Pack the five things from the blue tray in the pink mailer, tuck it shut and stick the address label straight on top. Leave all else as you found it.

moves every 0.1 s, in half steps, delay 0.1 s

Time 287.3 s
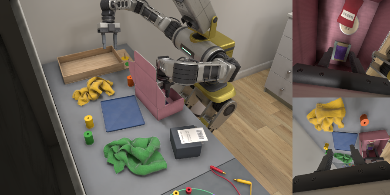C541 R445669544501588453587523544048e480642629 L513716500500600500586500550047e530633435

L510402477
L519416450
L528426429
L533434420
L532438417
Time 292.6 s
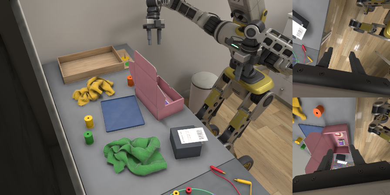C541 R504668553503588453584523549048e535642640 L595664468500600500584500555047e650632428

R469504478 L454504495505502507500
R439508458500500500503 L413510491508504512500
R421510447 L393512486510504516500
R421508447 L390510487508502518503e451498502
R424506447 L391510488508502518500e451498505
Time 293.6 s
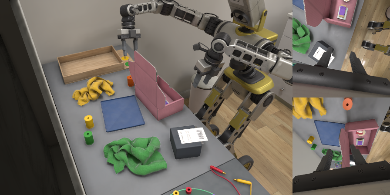C541 R471672531504588454584522549051e521637607 L547669462477596514585513551050e627634429

L391506488508504518500
L391508488510504516500e437512524
L391510488511502518500
L399508489510502516500
L437504493504502511500
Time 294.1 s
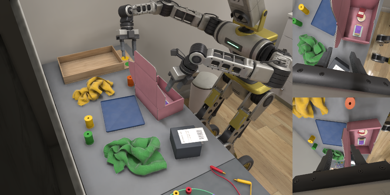C541 R471672530504588453584523549051e520638605 L518672459464590524584520550050e610638435

L477500499
L498496499500500503500
hold
R500504497501500498500 L499504502501500498500
R504526490508500488500 L491526511508500488500
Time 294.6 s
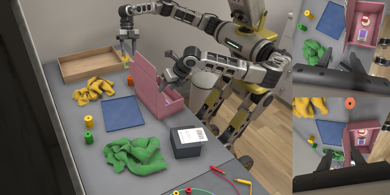C541 R471672530504588453584523549051e520638605 L513672458461588526584523549050e604640437

R510554479514498478466e489510443 L484552521514500478467
R514574472517498475500 L479574530515500473500
R518574473515500476500 L484576531514500475500
R514546483507500485500 L492548522
R505514494 L498516509503500497500
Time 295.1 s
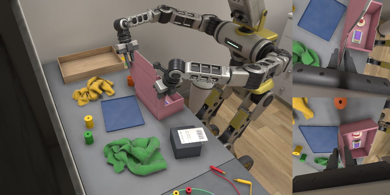C541 R474687525522591464586500551017e517642592 L509687465479591536586500551017e593646445

R500498500500500500500 L502498501
hold
hold
hold
hold
hold
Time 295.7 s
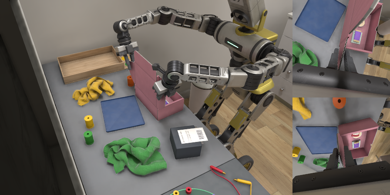C541 R474688524522591464586499551017e517643590 L509688465479591537586500551017e592647445

R500500500500500500495 L500500500500500500495
hold
R500500500500500500497 L500500500500500500497
hold
R500500500500500500497 L500500500500500500497
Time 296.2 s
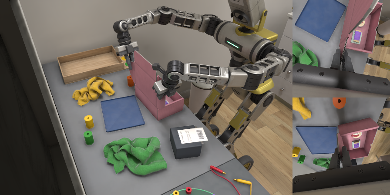C541 R474688524522591464586499551008e517643591 L509688465479591537586500551008e592647445

hold
R502500501500502500497 L500500500500498500497
R504500501500514500500 L503500503500486500500
R509500502500528500500 L506500505500472500500
R510500504500534500504 L506500505500468500504
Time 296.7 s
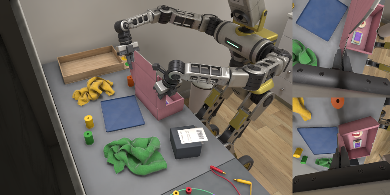C541 R475688525519591462589500545002e517643593 L509688465476591535582500557002e593647444

R511500502500536500500 L506500505500468500500
R510500501500536500500 L505500507500466500500
R510500501500536500500 L505500507500464500500
R508500499500536500500 L505500507500464500500
R508500499501536498500 L505500507500464500500
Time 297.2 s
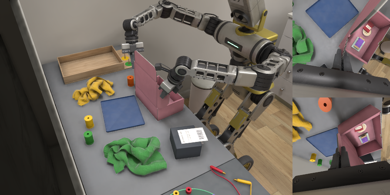C541 R477688525505590458599501513002e519640605 L511688467466590525560500580002e600644439

R508500499501536498500 L503500508500464500500e510474501
R510500501501536498500e511478515 L503500508500464500500
R511500499500536500500e512474510 L503500508500464500500
R510500498500536500500 L503500508500464500500
R510500498499536502500 L504500511499464502500
